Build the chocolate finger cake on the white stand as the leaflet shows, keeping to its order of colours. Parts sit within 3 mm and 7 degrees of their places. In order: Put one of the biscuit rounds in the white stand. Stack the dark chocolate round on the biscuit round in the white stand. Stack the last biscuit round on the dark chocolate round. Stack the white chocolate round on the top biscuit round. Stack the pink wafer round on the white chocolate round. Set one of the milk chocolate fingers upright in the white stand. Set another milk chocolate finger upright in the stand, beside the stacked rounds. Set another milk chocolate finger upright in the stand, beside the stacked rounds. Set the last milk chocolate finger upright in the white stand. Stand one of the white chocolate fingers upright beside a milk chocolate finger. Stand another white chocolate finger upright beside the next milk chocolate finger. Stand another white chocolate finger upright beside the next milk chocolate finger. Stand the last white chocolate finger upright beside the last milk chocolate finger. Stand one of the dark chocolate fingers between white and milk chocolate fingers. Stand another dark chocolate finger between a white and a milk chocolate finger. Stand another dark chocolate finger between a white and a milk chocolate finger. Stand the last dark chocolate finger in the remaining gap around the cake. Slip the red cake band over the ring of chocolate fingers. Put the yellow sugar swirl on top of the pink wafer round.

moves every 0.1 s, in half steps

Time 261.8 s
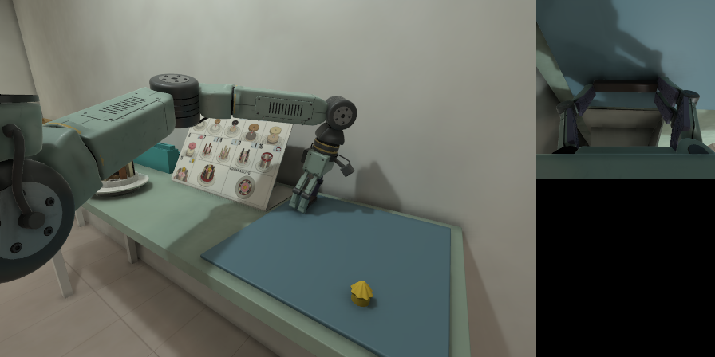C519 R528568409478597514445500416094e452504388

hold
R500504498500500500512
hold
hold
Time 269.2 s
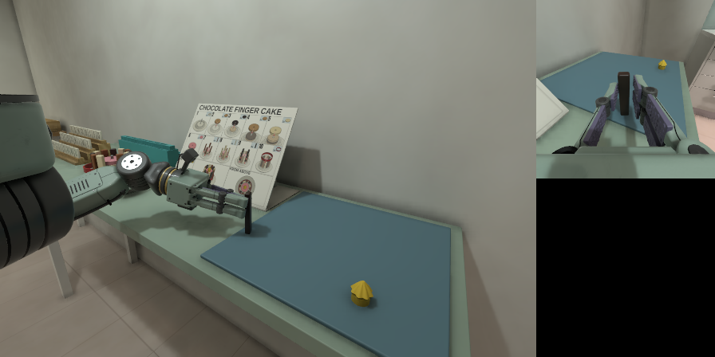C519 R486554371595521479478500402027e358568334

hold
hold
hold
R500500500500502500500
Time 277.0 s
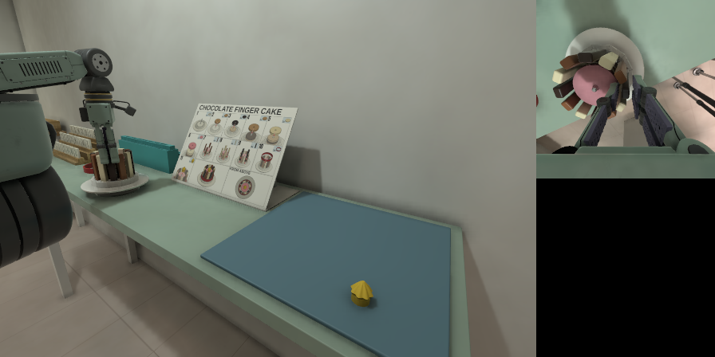C519 R386543427500600500543500410022e356502344

R500472500
R500456500
R500452500
R500462500
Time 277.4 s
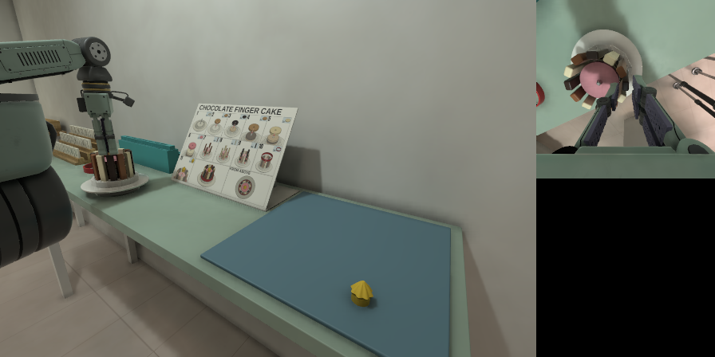C519 R386536427500600500543500410022e358498344

R502482500
hold
R500500500
hold
B501502500
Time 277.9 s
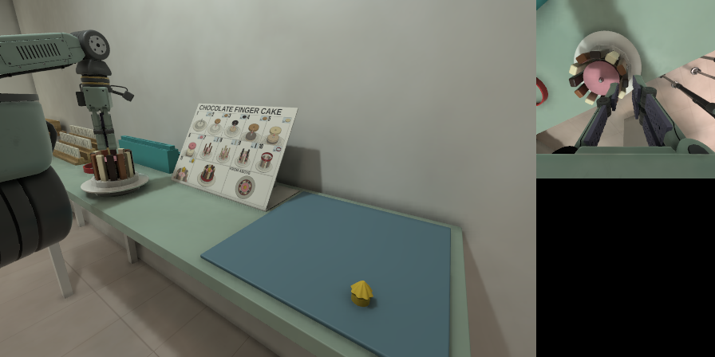C519 R386533427500600500543500410022e358497345

B502507500
B504515500
B505523500
B507530501
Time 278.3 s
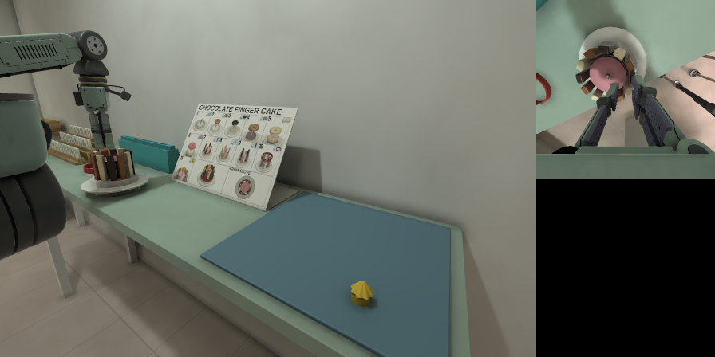C519 R382533430500600500543501410022e354497348

B508535501
B509538501
B510540500
B510540500
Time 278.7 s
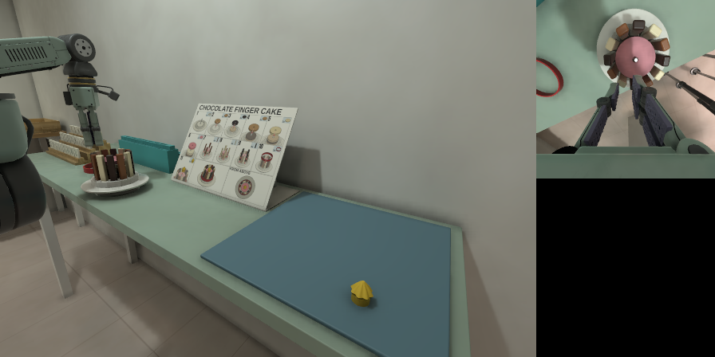C519 R368533439500600500544500410022e340497357

B510539500
B509535501
B507531501
B505524501
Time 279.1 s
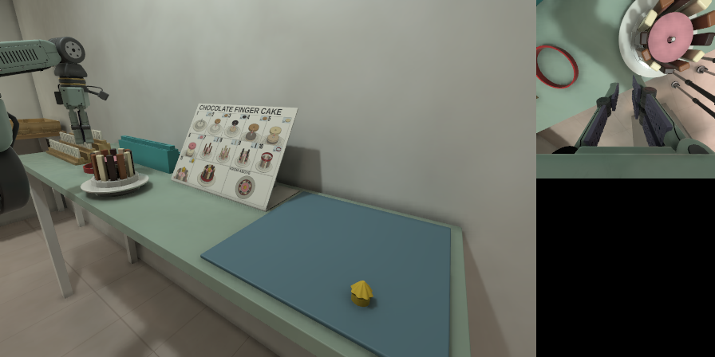C519 R355534448500600500544500410022e327497365

B504516500
B502508500
hold
hold
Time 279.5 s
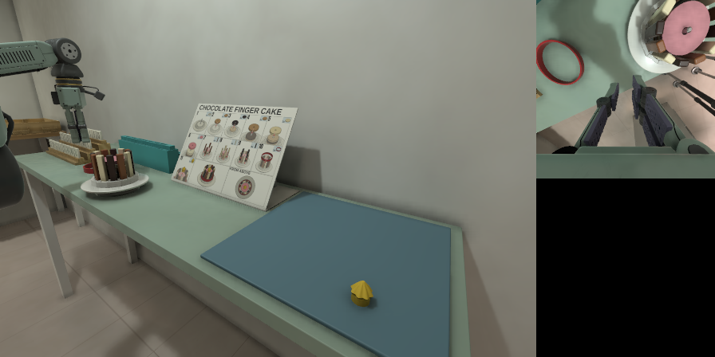C519 R351534451500600500544500410022e323497368

hold
hold
hold
hold
hold
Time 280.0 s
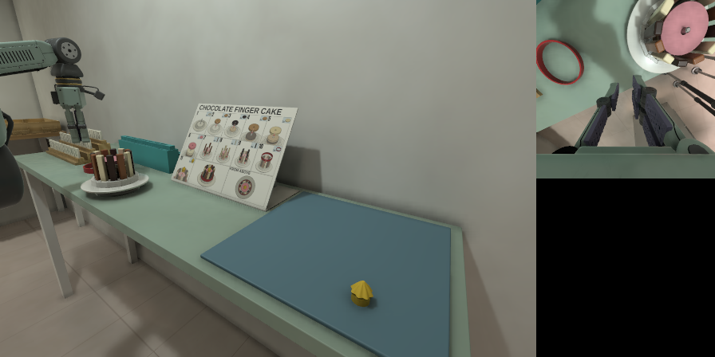C519 R351533450500600500544500410022e324497368

R496502504500498498500
R492506510500494496540
R482518524504486494540
R474528538506478490540
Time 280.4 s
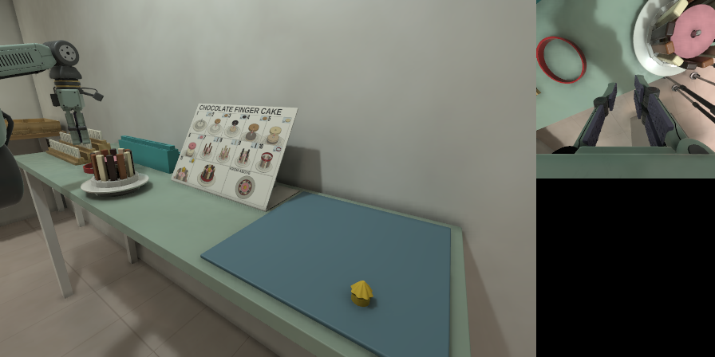C519 R349536454503600502550500413032e323498369

R464534550510472486540
R460534554510468486540
R460536552512468488540
R460536554514468488540
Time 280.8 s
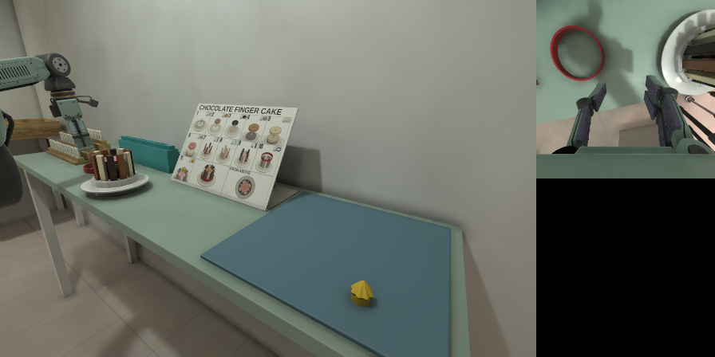C519 R341543465512599510568500427067e323504372

R460536554514468488540
R462534552514468490540
R460536554516468490540
R462536552516470492500
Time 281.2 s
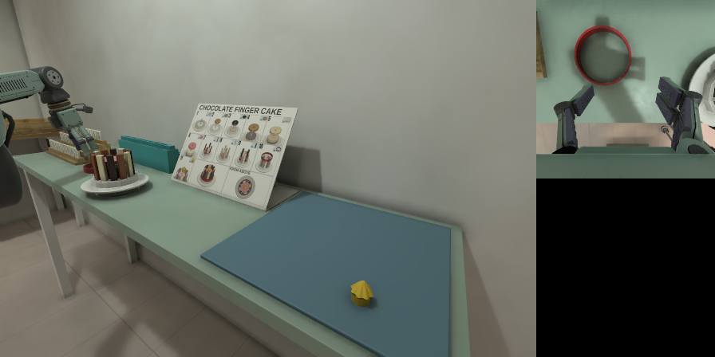C519 R334550475516596521581499442098e323511374

R464534548516470492500
R470532544514472494500
R478522530512480496500
R488512518
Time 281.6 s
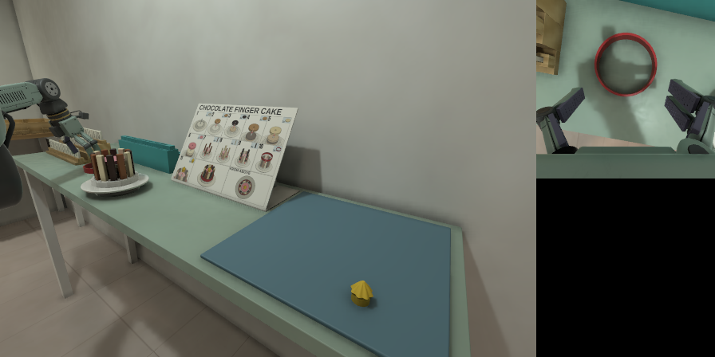C519 R327557484516593533591500458120e323516375

R496502506504496500500
R500500502
hold
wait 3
R502500500
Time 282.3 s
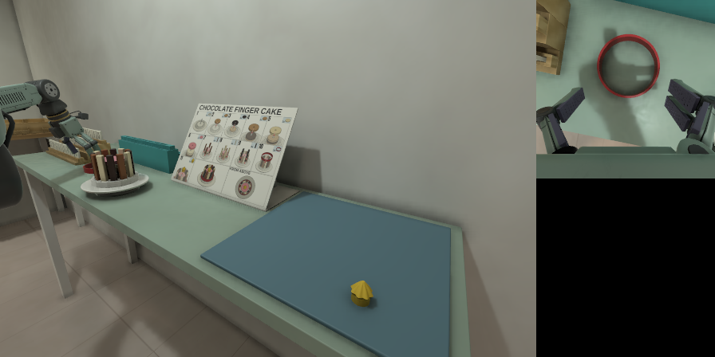C519 R327557485515593534591500459120e322517375

R502500498
hold
hold
hold
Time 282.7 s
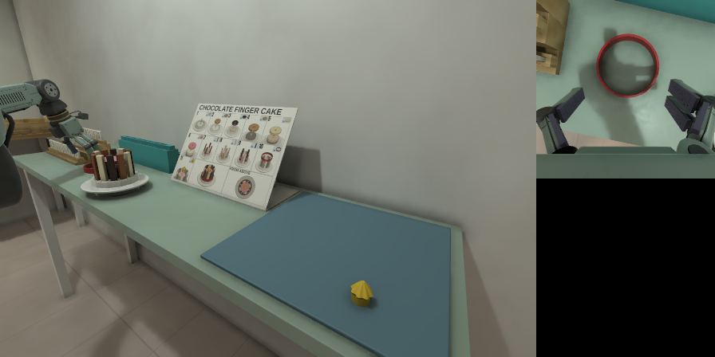C519 R327557484515593534591500459120e322517374

R506506498
R510514496
R508530496
R504544498
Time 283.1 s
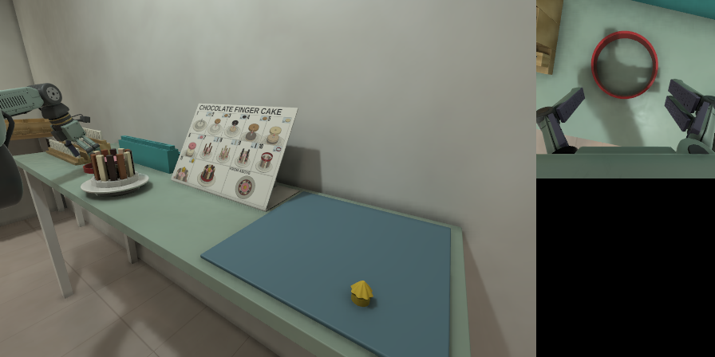C519 R329561484515593534591500459120e321518374

R500554500
R502552502
R504540506
R506526512
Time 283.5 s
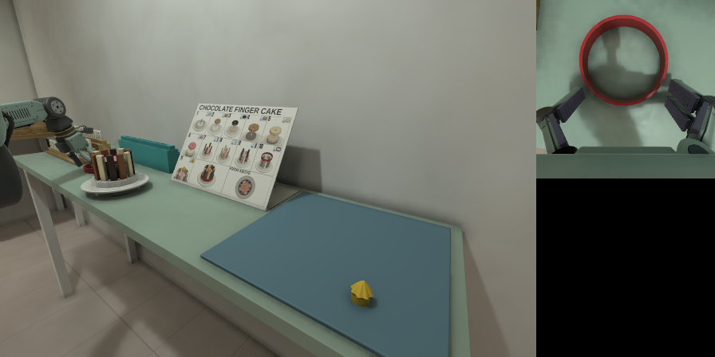C519 R329570485515593534591500459120e321523373

R506512514
R504506510
hold
hold
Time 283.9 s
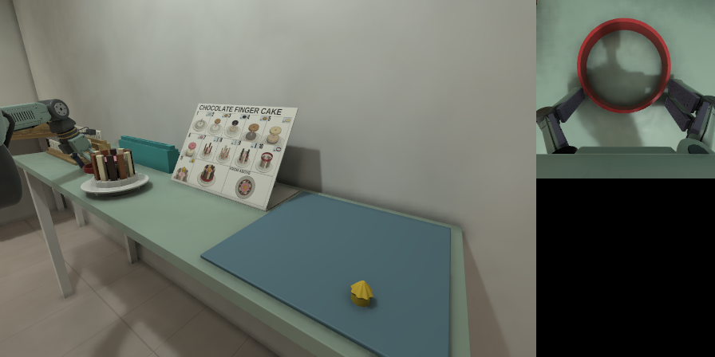C519 R330571486515593534591500459120e322524375

R502500500500500500493
hold
hold
hold
hold
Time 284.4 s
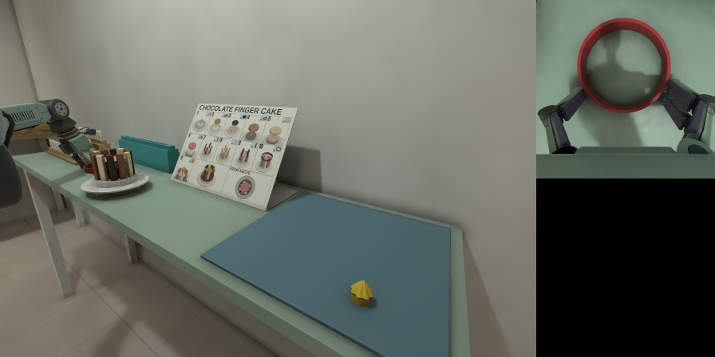C519 R330571486515593534591500459115e322524375

R500500500500500500497
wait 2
R504488494
R514472484
R534440462
R554416440
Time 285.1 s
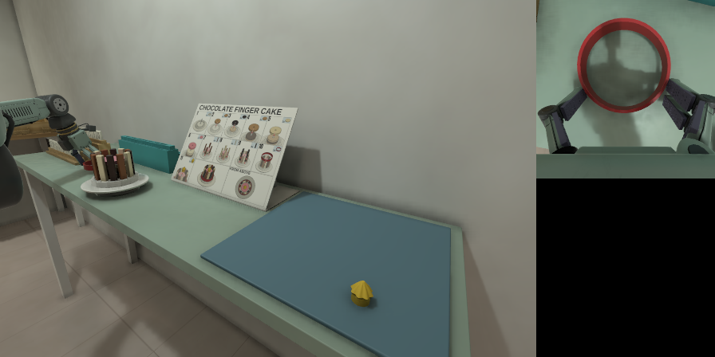C519 R333566483515593534591500459115e320521372

R569398422
R577396412
R581400407
R583412405
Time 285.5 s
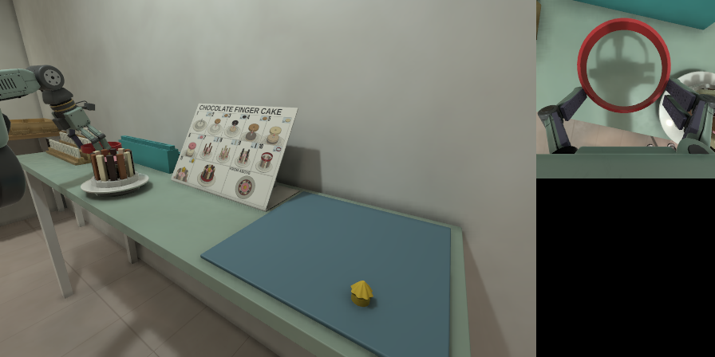C519 R349545465514593535592501460115e316509359

R583440405
R583470405
R579494409
R579502409
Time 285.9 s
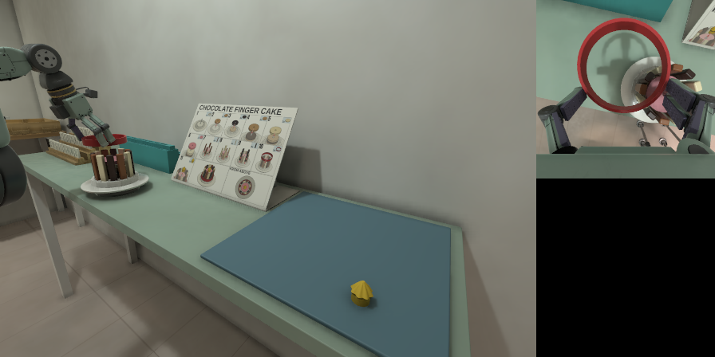C519 R365537445514593535592501460115e313503348

R575506416
R566506426
R546506450
R524504474
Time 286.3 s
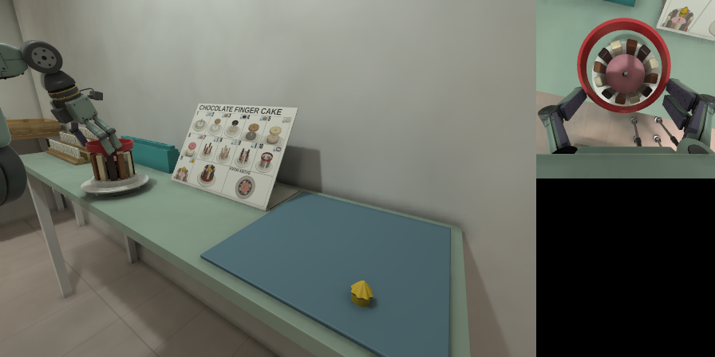C519 R378538430514593535591501460115e313501341

R510500492
R502500498
R500500500
hold
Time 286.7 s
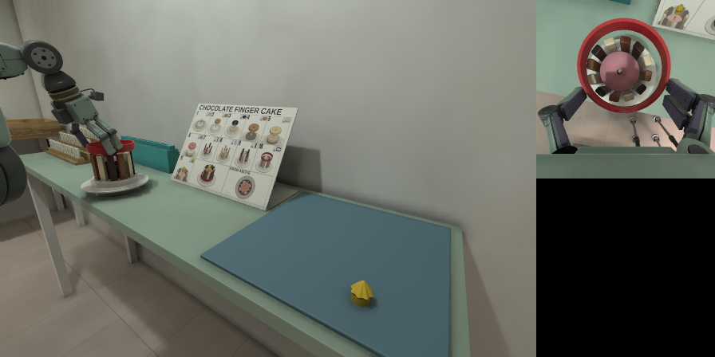C519 R379538429515593534591500459115e313501341

hold
R496500502
R490500504
R490504504
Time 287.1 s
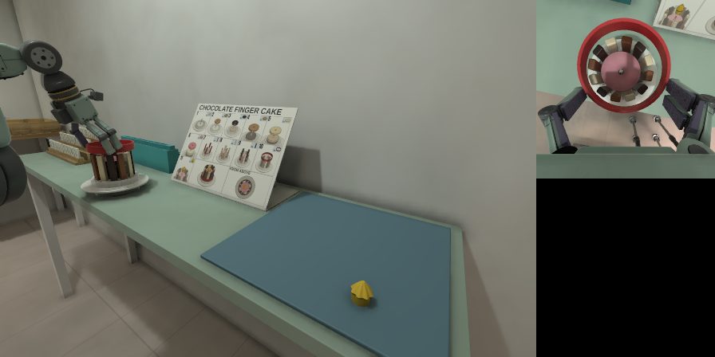C519 R379538429515593534591500459115e313501341

R494512504
R498526502
R498538500
R500548500
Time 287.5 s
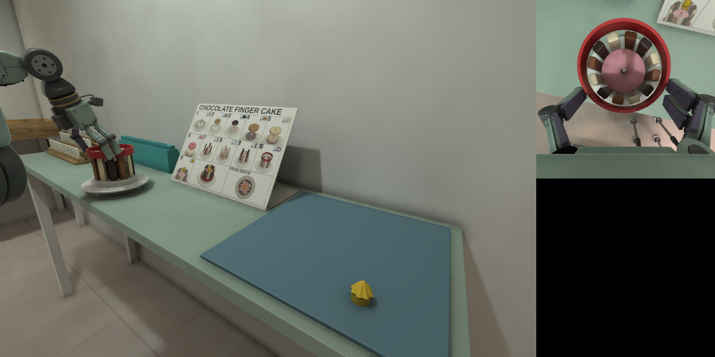C519 R378543430515593534591500459115e312503340

R500554500
R500556500
R500554498
R500546500
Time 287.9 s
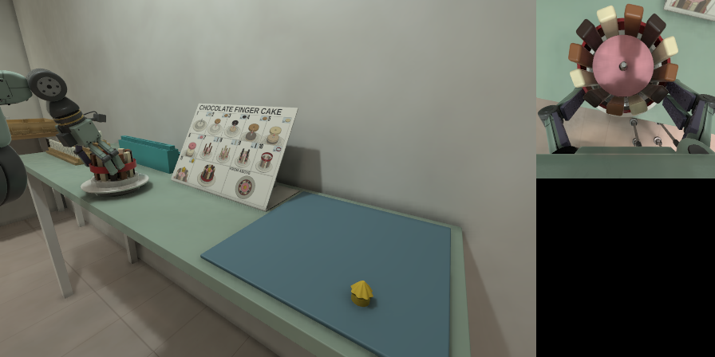C519 R378554430515593534591500459115e311508340

R500534500
R500520500
R500510498
hold
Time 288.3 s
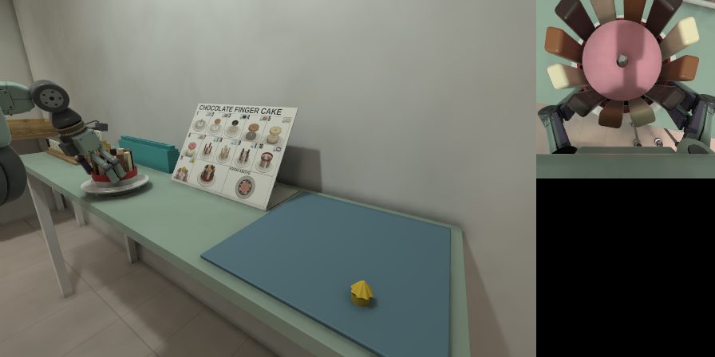C519 R378559430515593534591500459115e310511340

hold
hold
R500502500500500500505
hold
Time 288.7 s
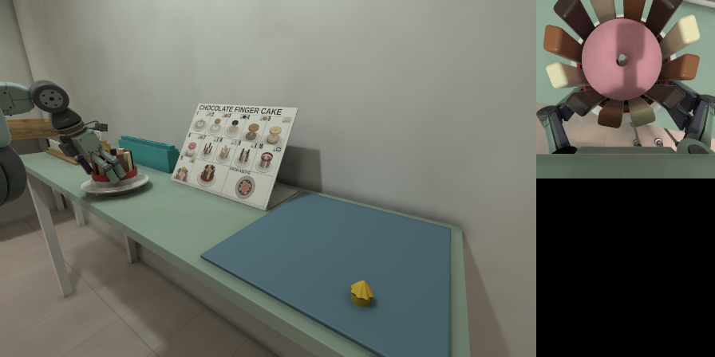C519 R378560430515593534591500459119e310511340

hold
hold
R498498498
R496496494
R494482488
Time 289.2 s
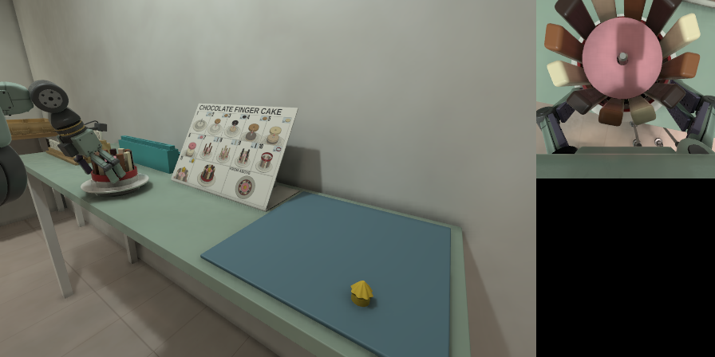C519 R377559429515593534591500459120e310511339

R494454484
R494428486
R498406492
R500406498498500500500
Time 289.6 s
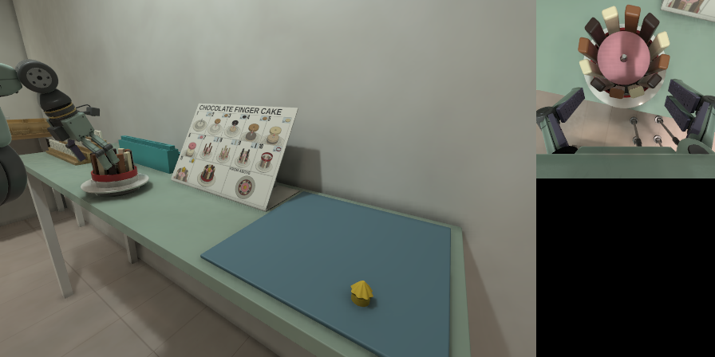C519 R376546427515593535591500459120e311505336

R504424498
R516450490498504500460
R538476478498508500460
R564496462496512502460
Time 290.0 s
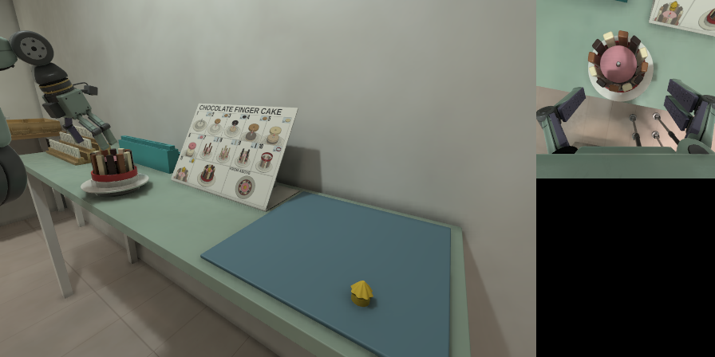C519 R380534424516593533590500457116e313500338

R588500445494516504460
R600500435494518504460
R604500433494520502460
R606500433492520502460e522476558
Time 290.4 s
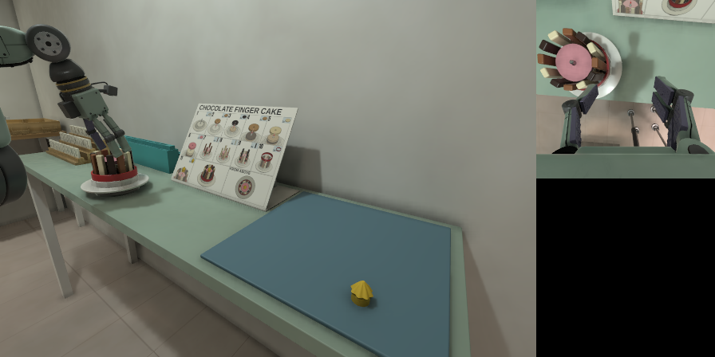C519 R396534413516594529585501448086e316493344

R608500431492520504464e529486584
R606502431492520504500e535502606
R606502431494520502500e547498610
R608500433494520502500e565496620
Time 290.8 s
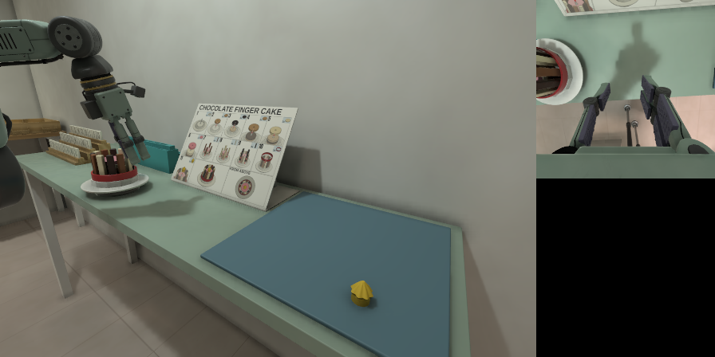C519 R421534397517596521576501435046e324491363

R606500433494520504500e585498629
R608502431492520504500e605504637
R606506433494520504500e621504627
R604514433494520504500e637506613
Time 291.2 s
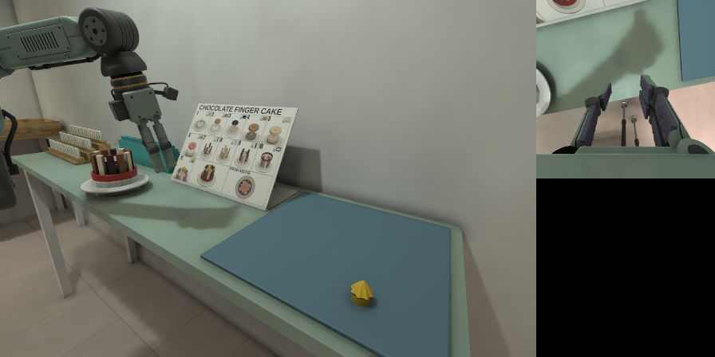C519 R443535383516598515566501425046e345490390

R608520431494520504500e651508599
R606524433494520504500e661516583
R608526431496520504500e666514565
R608526431496520504500e670520547
